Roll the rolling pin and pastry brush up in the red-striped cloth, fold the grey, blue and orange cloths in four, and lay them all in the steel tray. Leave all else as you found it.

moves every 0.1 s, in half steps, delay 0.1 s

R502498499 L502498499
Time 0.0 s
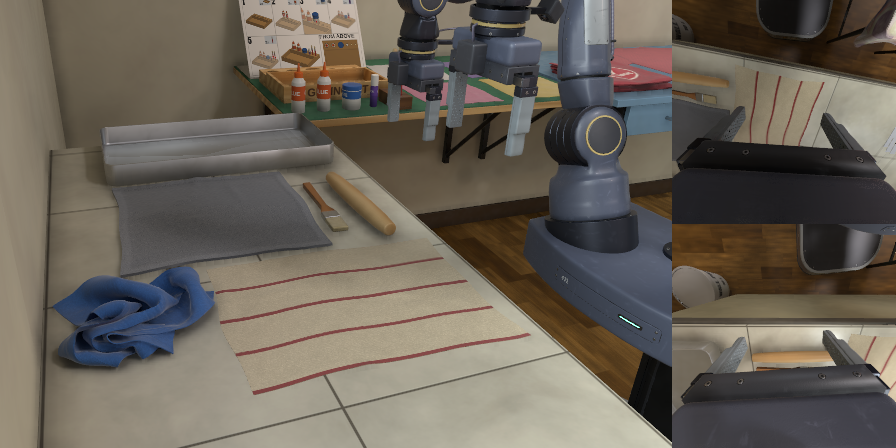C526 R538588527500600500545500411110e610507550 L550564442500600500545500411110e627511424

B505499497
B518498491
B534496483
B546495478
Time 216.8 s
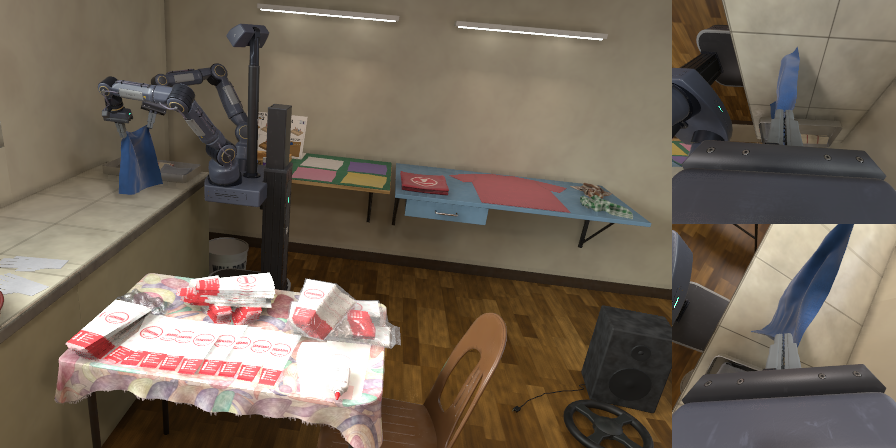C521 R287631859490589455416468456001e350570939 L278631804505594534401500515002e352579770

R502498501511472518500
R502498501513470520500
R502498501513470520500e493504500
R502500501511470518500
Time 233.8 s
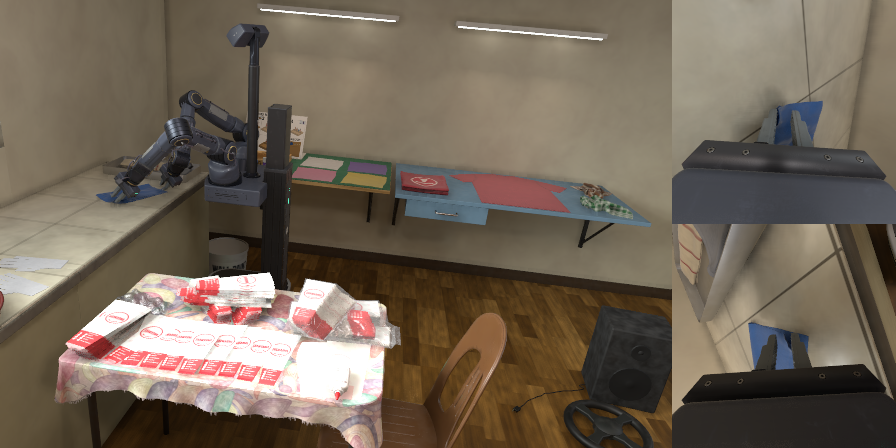C521 R304700851448574544565567465019e334598877 L268700793435574519434433535020e356607747

R519488494 L519488492
R522484494 L521484488
R521482496 L521482488
R520480497498500499522 L517482490500502500522
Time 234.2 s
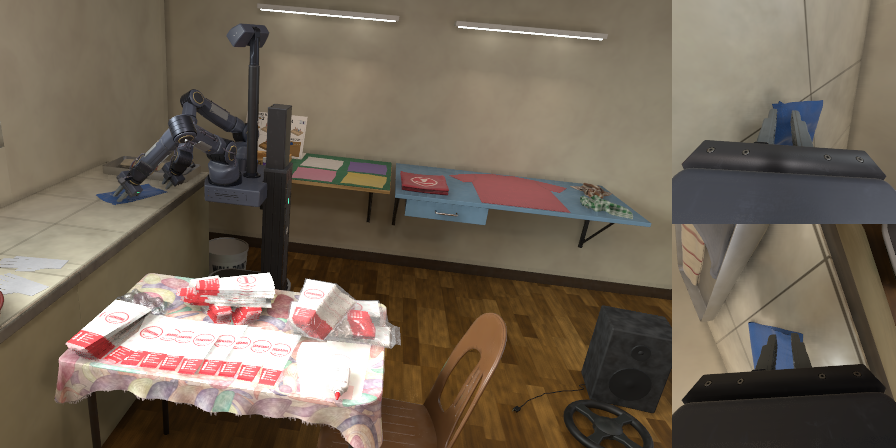C521 R308697849448573544565567465019e336596876 L272697790435574519434433535020e361602747

R515482496494498495500 L512484494500502493500
R511484498490496493500 L508486496498504486500
R507484500489496492500 L504484498496504485500
R506484502489498492500 L504480495497502488500
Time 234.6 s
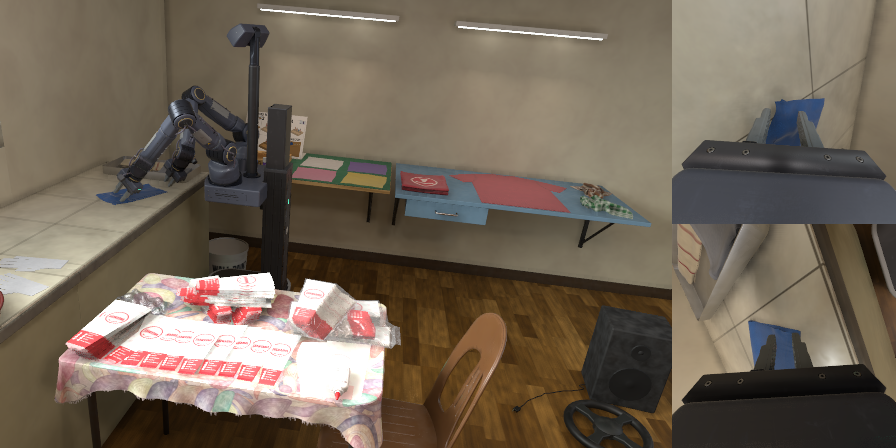C521 R310693849451578538569562463036e336591881 L274694789442579520430439538042e354586762

R507484500490498493500 L502478494498502489500
R507482500492496491500 L503480492498502489500
R507476500488496489500 L506476495498504486500
R506468502486496489500 L509470494497504480500
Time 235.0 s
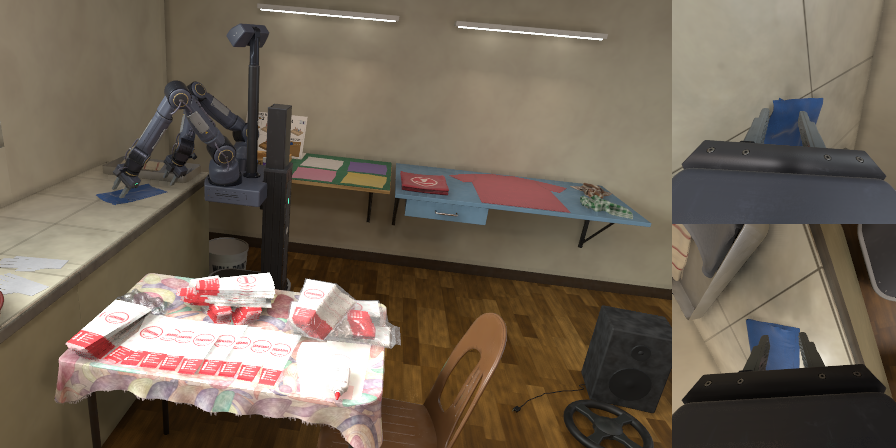C521 R311689848456584531574553460041e335587888 L274689787449584521426446540042e346574781

R508464506484496488500 L508464496497504478500
R507462508484496488500 L508462493497504478500
R505474504489496492500 L506474495496504485500
R503488502
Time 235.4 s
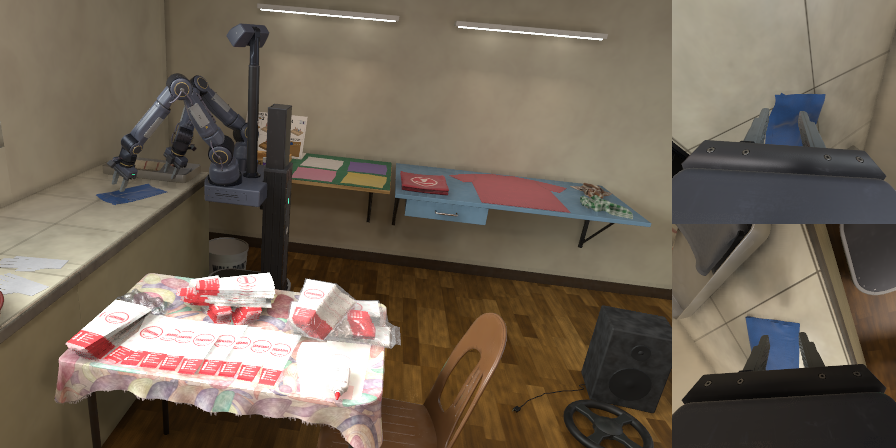C521 R312682849462590520580543457041e335582899 L275682786463591520420458543042e345569792

hold
hold
hold
hold
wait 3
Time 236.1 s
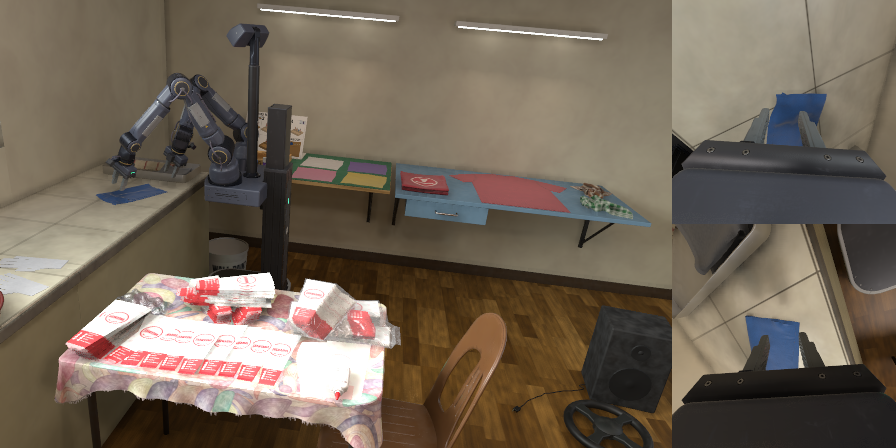C521 R312682849462590520580543457041e335582900 L275682786463591520420458544042e345569793

R474500501499488494500e482514521 L514498508501488496500e497494520
R447500500498476489500 L525500514503476490500e497490538
R436502502497472488500 L525500516502472487500e495490544
R440502500498470489500 L528500513502472487500e493490545
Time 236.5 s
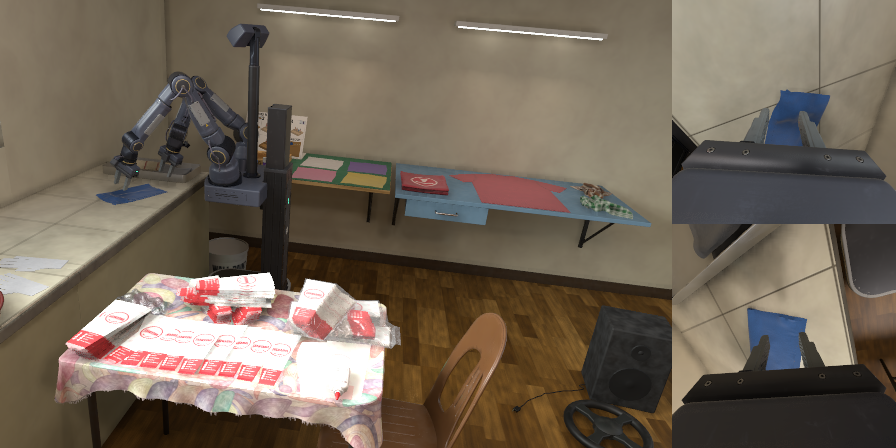C521 R301683849467593513589536471041e330585906 L280683788467593516411464529042e344568799

R443502499498472489500 L528500513503472490500e492492547
R447502500498472489500 L525502516501474488500e489496547
R450502500498472489500 L521502518502474487500e489498544
R453502499497472488500 L521504518502472487500
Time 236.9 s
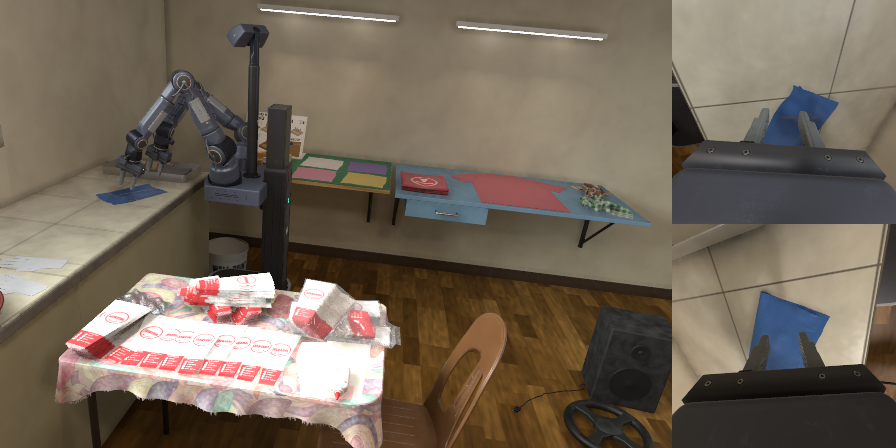C521 R291684849473596507595528488041e325591912 L284683791472595512405471512042e343566809

R454502501497470488500 L518504519502472487500
R462504501498470489500 L516504519502474487500
R464504501498472489500 L513502520502472487500
R470504500498472489500 L509502522503472490500
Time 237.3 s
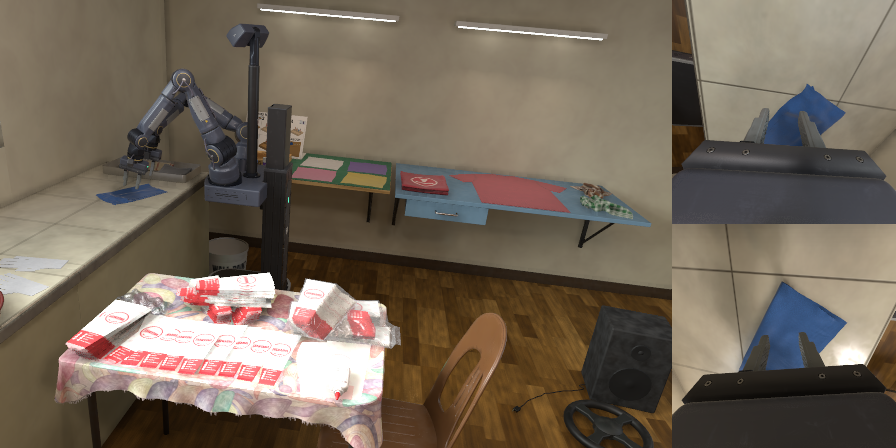C521 R281685848481598500598518509041e320598916 L287684795480597509402480490042e341566818

R474504498497472490500 L506504525504474491500
R476504495496472492500 L505506526505474494500
R474506491498470493500 L503506530504472495500
R475508486498470493500 L501506531505472496500
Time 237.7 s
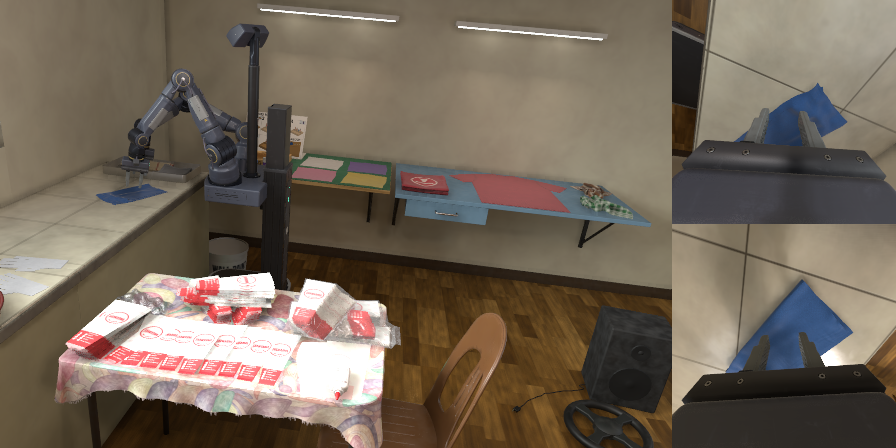C521 R275686847489599495595512530041e316605917 L288686801483598508406486470042e339568825

R478510483497470490500 L500508533505472496500
R477510480499472492500 L499510534505472496500
R477510478498472493500 L499510537504472495500
R481510476498472493500 L499510534505472494500
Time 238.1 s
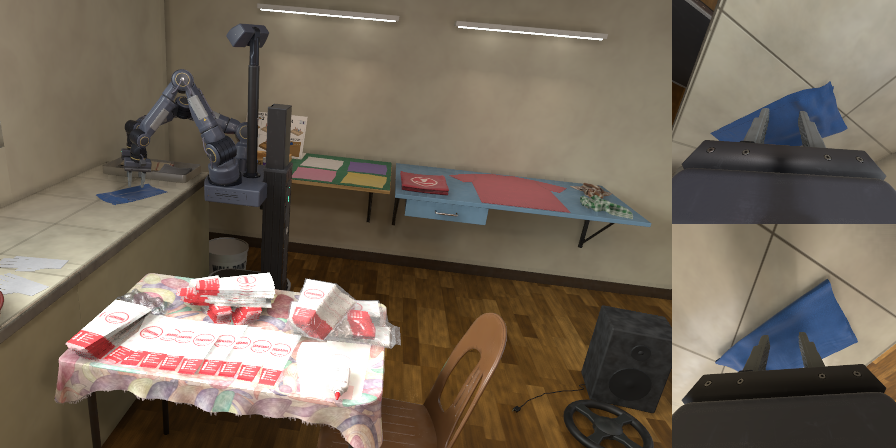C521 R270688843497600492587506550041e313614912 L287688808484598508414491450042e337570833

R485512476498470493500 L499512534505472496500
R488512476496470492500 L500514533505472496500
R490514477497472490500 L500514530505472496500e490514523
R493514480499472492500 L500514527505472496500
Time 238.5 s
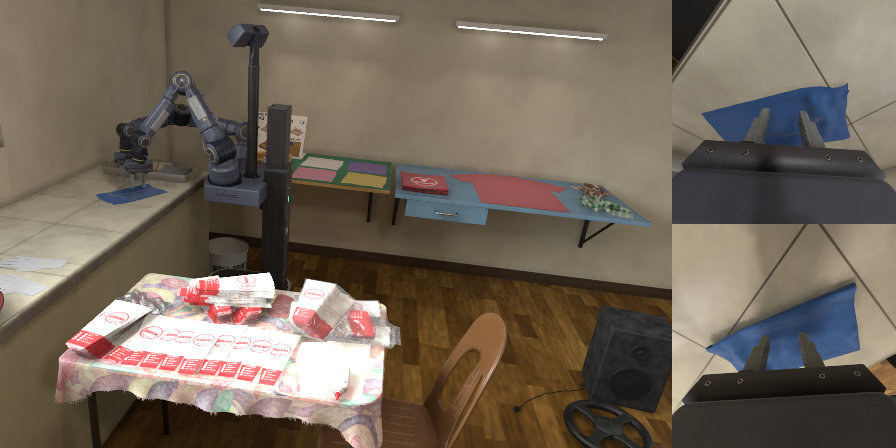C521 R266691837506599490574502567041e312622903 L287691815486599509427495432042e335573840

R496516482498472493500 L500514523505472496500
R498516486498472493500 L502514521505474496500
R501518488496476495500 L500518517504478498500
R504520491497482498500 L499520514503484500500
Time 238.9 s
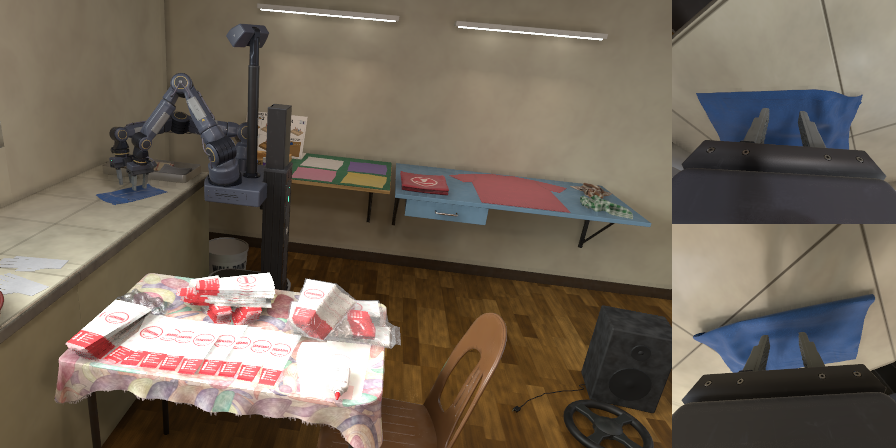C521 R266696833514599490558500582041e313629894 L286696819486599510442500418042e333576844

R505524494498486499500 L500522510502486501500
R505522494500488500500 L500522507500488503500
R505514496500492500500 L500514503500492503500
L502504501
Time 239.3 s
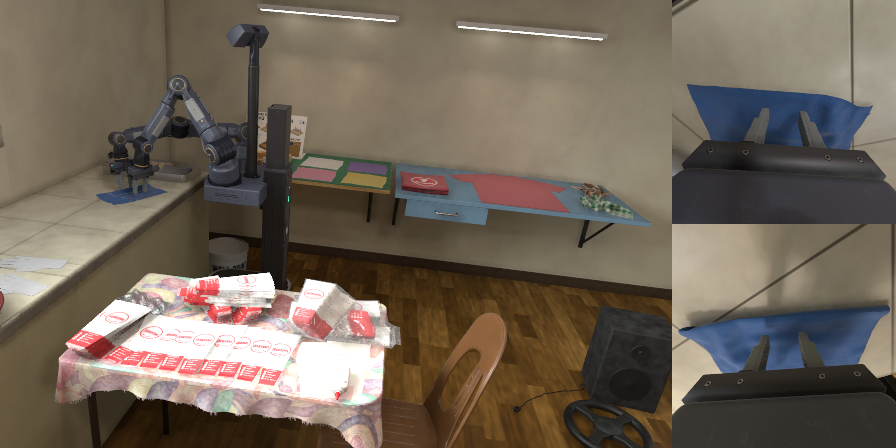C521 R266700832515598491552500586041e314633891 L286700820485598509448500414042e330578844

L503498502500500500500
hold
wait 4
L500498500
hold
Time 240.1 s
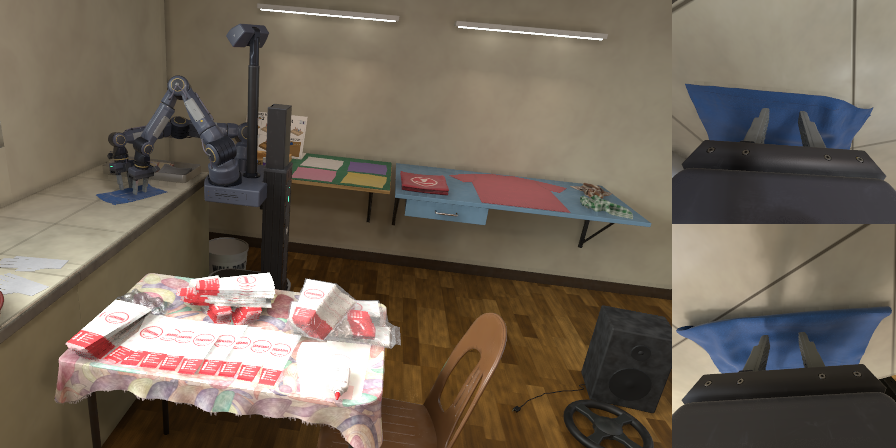C521 R266700832515598491552500586041e314633891 L286700821485598509448500414042e330578844

hold
hold
R502508501 L506508499
R502524501 L510522497
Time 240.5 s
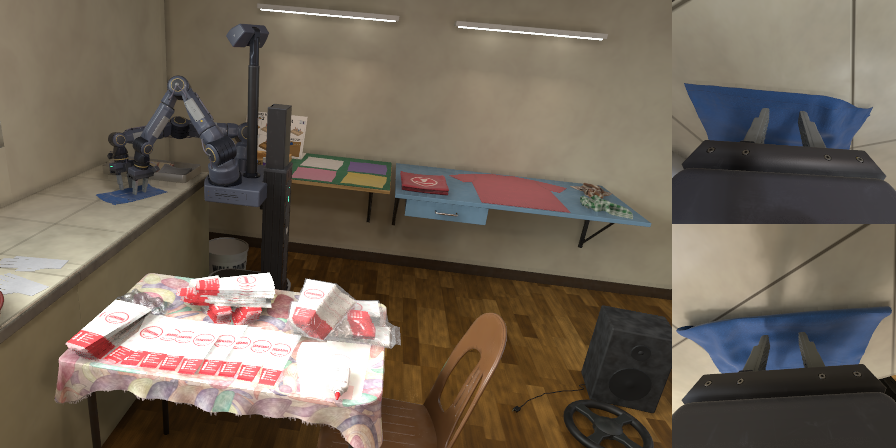C521 R266701832515598491552500586041e314634891 L286700820485598509448500414042e330578844

R504528501 L508526496
R504518501 L506514499
R503508502 L503504500
R504508501 L502502501
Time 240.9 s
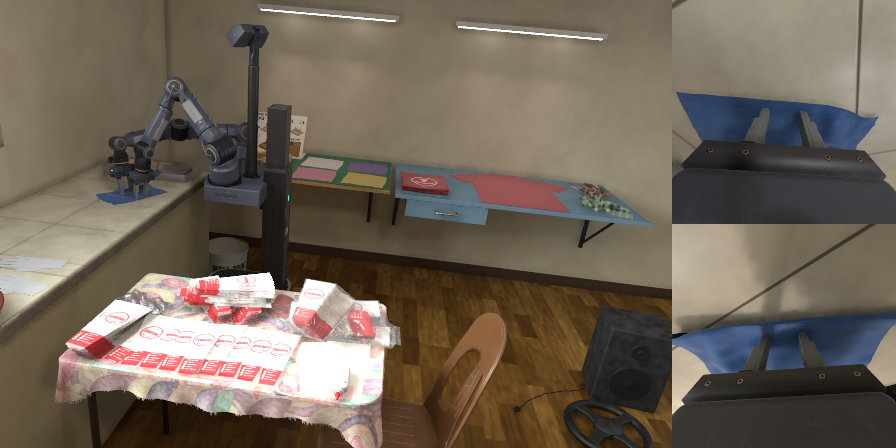C521 R266705832515599491552500586041e314635891 L287704820485598509448500414042e327580842

L500504503
L500504503
L500504500
hold
R504506501500500500492 L502504501500500500492
hold
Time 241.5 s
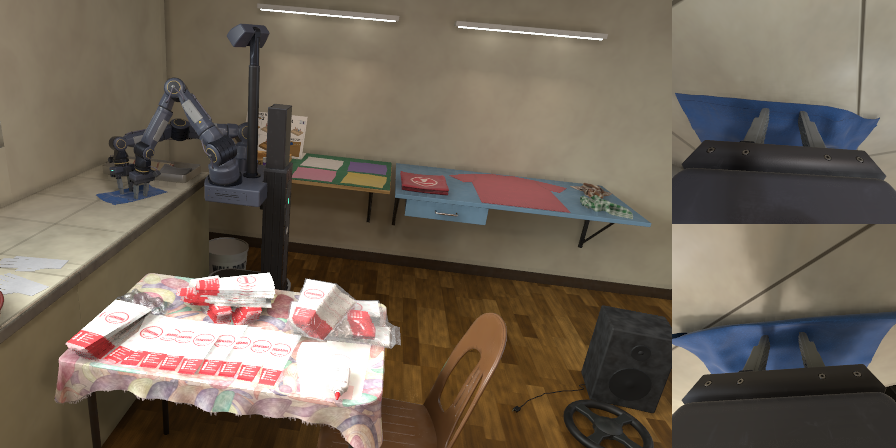C521 R266705832514599491552500586041e314636891 L287705820485598509448500414042e326580842

L502502501
R504506501500500497500
hold
hold
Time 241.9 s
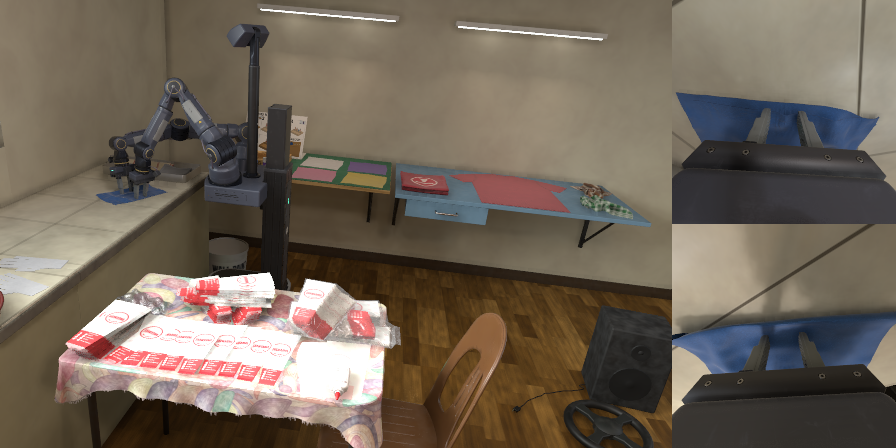C521 R266705832515598491552500586041e314636890 L287705820485598509448500414034e327580842

L502504501500500500503
hold
L503502500
R503506502500500500503
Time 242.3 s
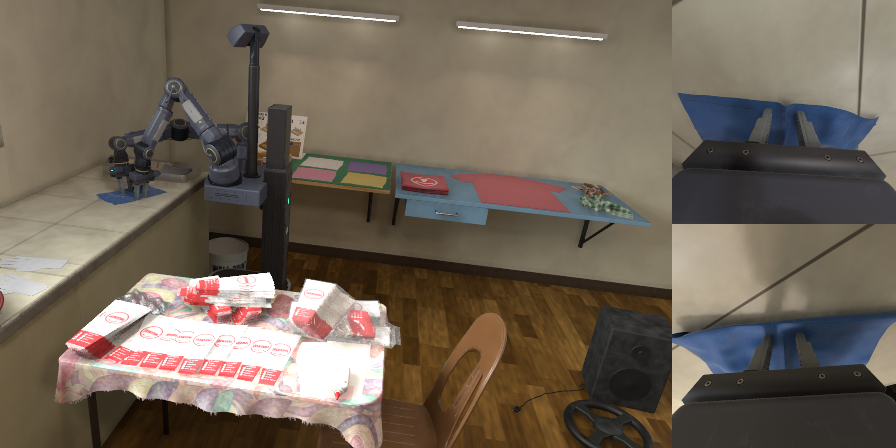C521 R266705832515598491552500586034e314636890 L287705820485598509448500414037e326580842

R503506502500500500496 L502504501500500500490
L502504501500500500490
L503502500500500500490
hold
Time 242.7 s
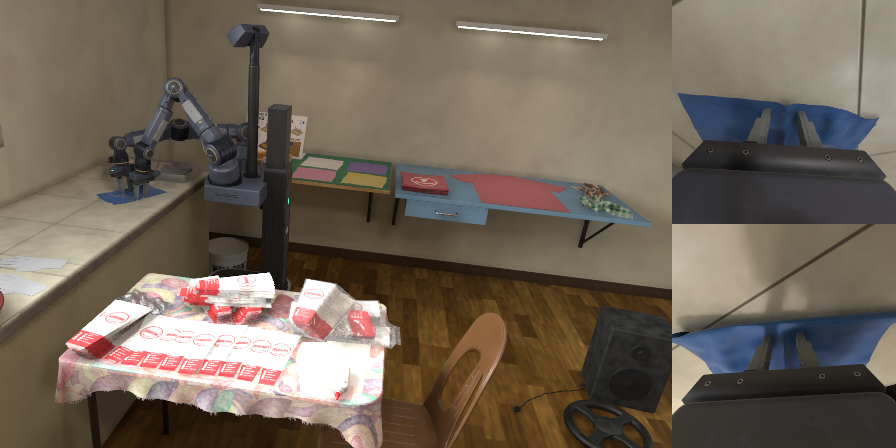C521 R266705832515598491552500586036e314636891 L287705820485598509448500414037e326580842

R504508501
L502504501500500500504
R504506501
hold
hold
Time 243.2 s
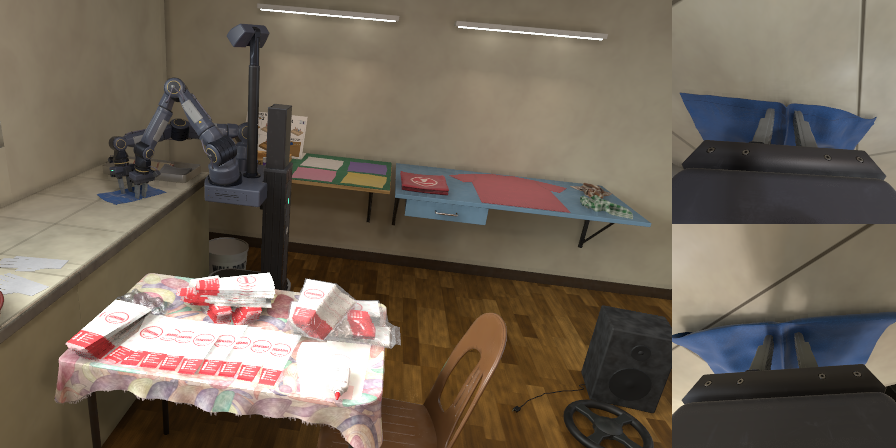C521 R266705832515598491552500586030e314636891 L287705820485598509448500415027e326580842

hold
R504506501500500500494 L503502500500500500492
hold
hold
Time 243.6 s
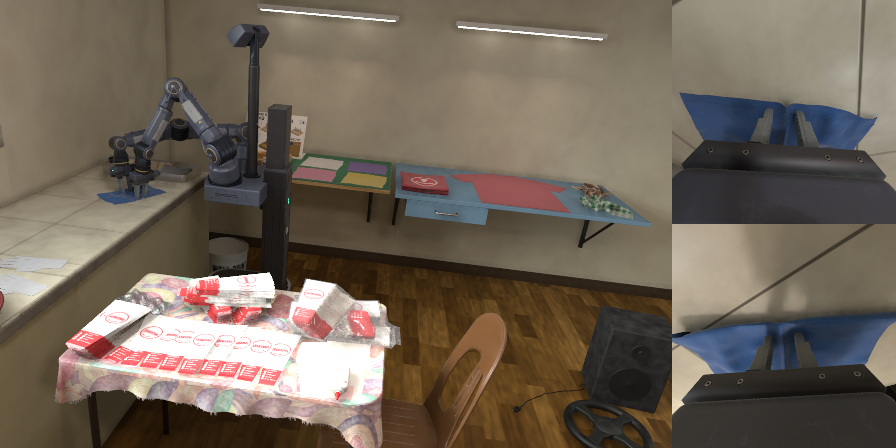C521 R266705832515599491552500585029e314635891 L287705820485598510448500415031e326580842

L502504501
L502504501500500500503
hold
R502506501500500500494 L503504500500498500496
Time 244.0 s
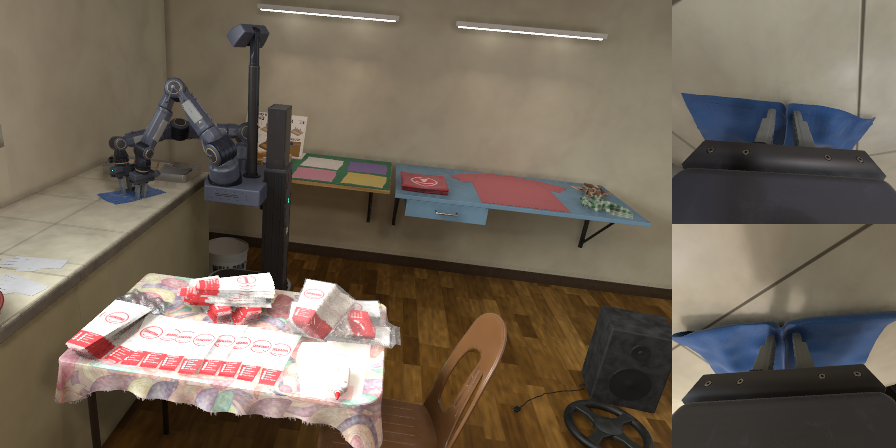C521 R266705832515599491552500585024e314635891 L286705820485598510448500415025e326580842

hold
R504508501
L502502501498500499492
R503506502
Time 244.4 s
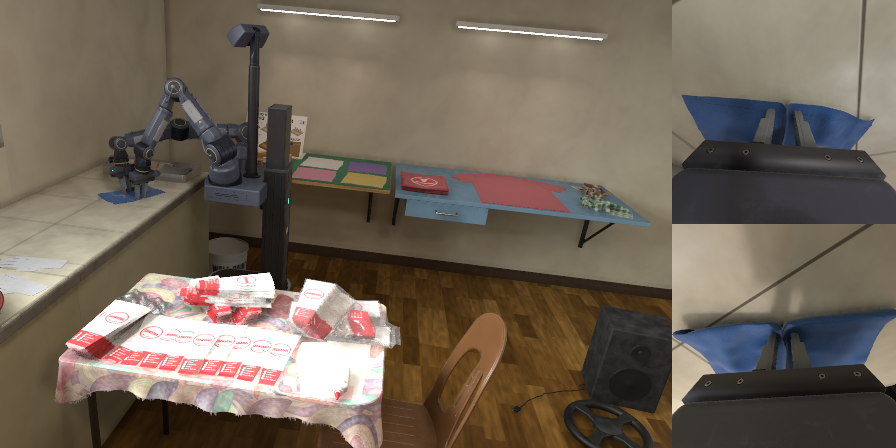C521 R266705832514599491552500585019e314635891 L286705820485598509449500414019e326580842

L502504501
R503506502500500497495 L503504500500500500496
hold
hold
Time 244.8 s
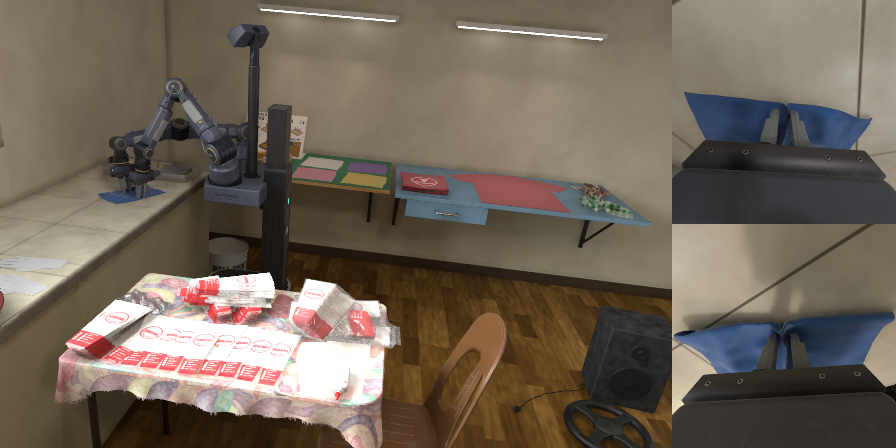C521 R266705832515598491552500585018e314636890 L286705820485598509449500414015e326581843

hold
R504508501
hold
R503506502500500500493 L503502500500500500493
R503506502500500500493 L502504501500500500493
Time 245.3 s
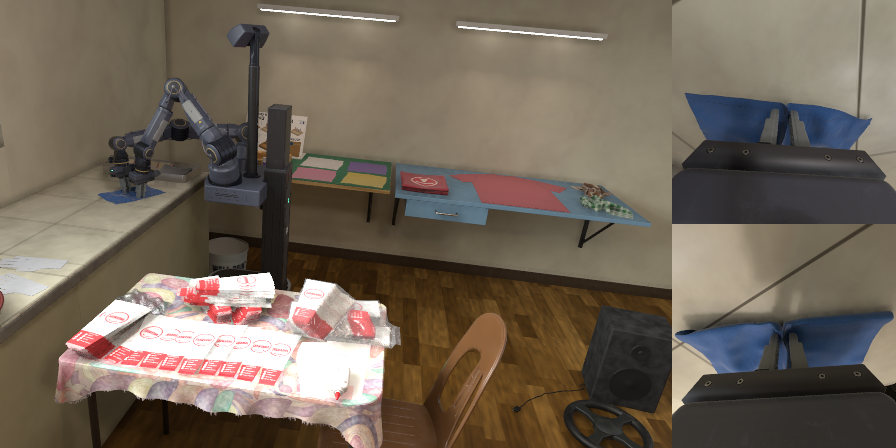C521 R266705832515598491552500585008e314636891 L286705820485598509449500414015e326581842

L502504501500500500493
R503508502
hold
R503506502
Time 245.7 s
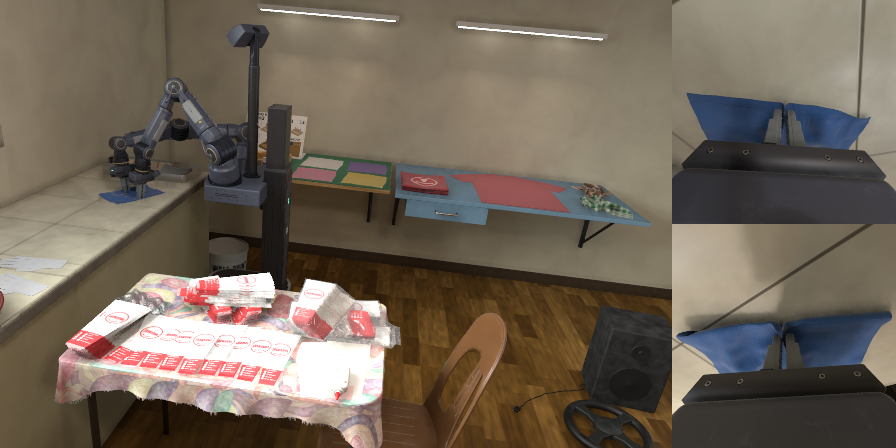C521 R266705832515598491552500585006e314636891 L286705820485598509449500414007e326581842

hold
hold
hold
R503508502
hold
hold
R503506502
hold
hold
R503508502
hold
R503506502
hold
hold
R503508502
hold
hold
R503506502
hold
hold
hold
R503508502
hold
hold
R503506502
hold
hold
hold
R503508502
hold
hold
R503506502
hold
hold
hold
R503508502
hold
hold
R503506502
hold
hold
hold
R503508502
hold
R503506502
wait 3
R503508502
hold
hold
R503506502
hold
hold
R503496502 L504492501
R503486502502498501500 L504482501
R502474501502498501495 L502472501500502500495
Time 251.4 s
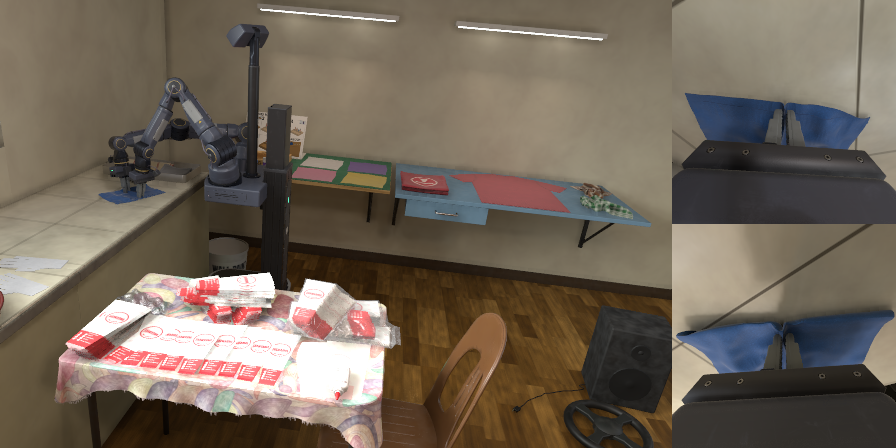C521 R266704832515598491552500586005e314635891 L287703820485598509449500414006e328580843

R503466500 L503468500
R503464500 L502464501
R503464502 L503464502
R504460505500504500500 L503460502498504499500
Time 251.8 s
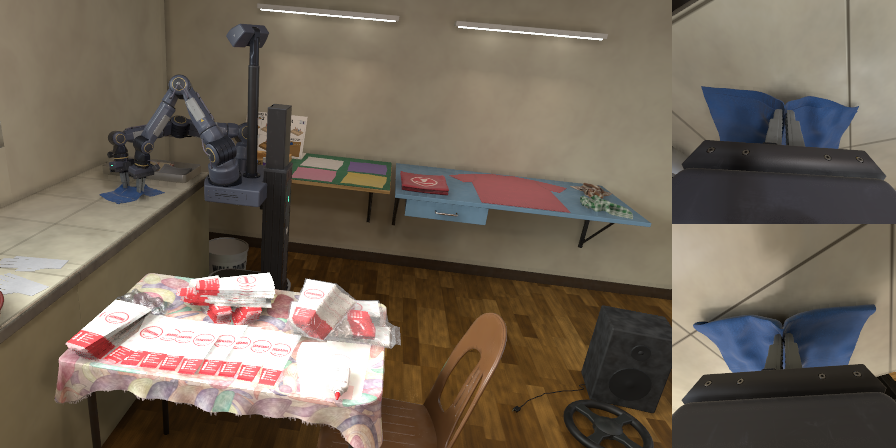C521 R266695832515599492552499586003e315631890 L287695820485598509448500415004e333576845

R507456508500506500500 L505456504498506499500
R510450510500508500500 L505452506500508500500
R512448514500508500500 L508448509500508500500
R512444517500508500500 L507444510500508500500
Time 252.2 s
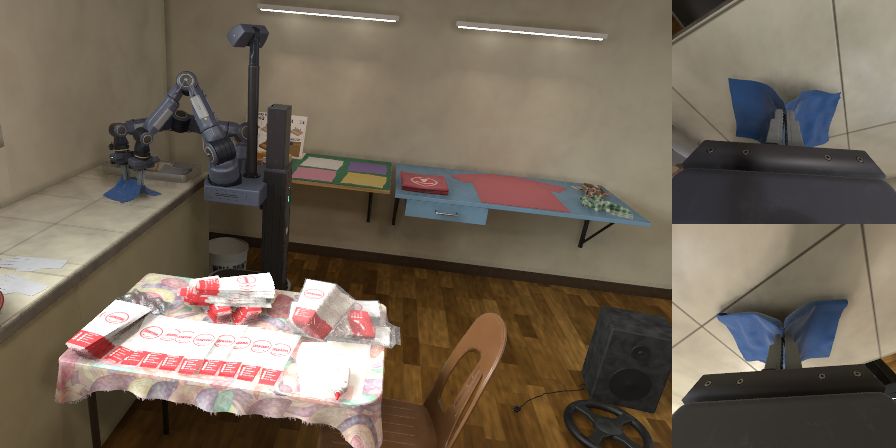C521 R268686834514599491556499583003e314623895 L288686821486599510443500418004e341572847

R514444518500508500500 L506444512500508500500
R511446518499508502500 L506446512498508499500
R509444522500508503500 L505446514498508499500
R505444524500512503500 L501446516499512502500e535482497
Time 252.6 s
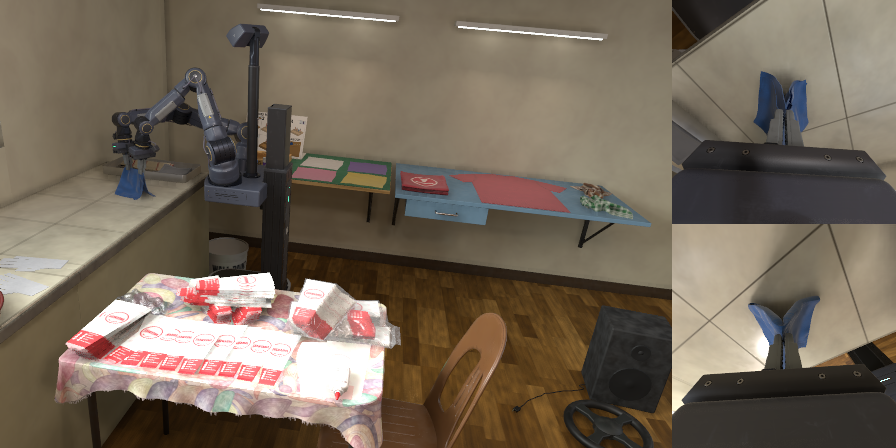C521 R270674838513599490561500579003e315614902 L288674823487599510438500421004e350568849

R504442525500516503500e504470531 L500442517499516504500
R502440527500518503500 L497440518499516504500
R501438531501518506500 L493438522499518504500
R502442534501516506500 L491444526499518504500
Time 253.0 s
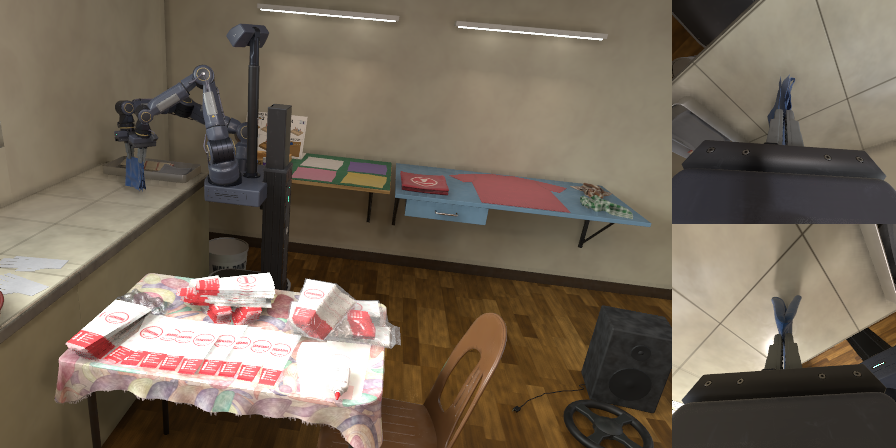C521 R270661843508599489571502571003e316606909 L287661827485598511429497429003e358564848

R502448537499516504500 L490450527499518504500
R503458540499518504500 L488460529499518504500
R500470543501518506500 L486470532501518506500
R492482547501520506500 L478482536499520504500
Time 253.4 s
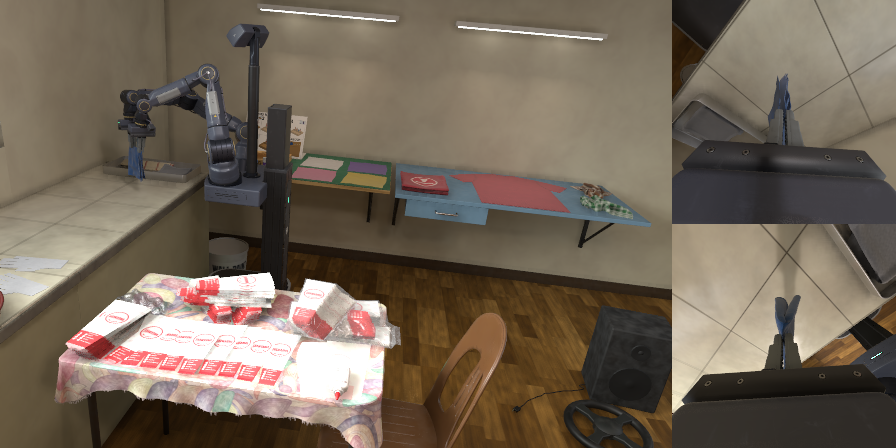C521 R270652852503599489579505561003e319599918 L284652833484598513421495439003e362563848

R483490550498522506500 L465488539498522506500
R468494556498524506500 L449494547498524506500
R454492561498524506500 L435494553497524508500
R442492567498526509500e496510529 L424494558497524508500
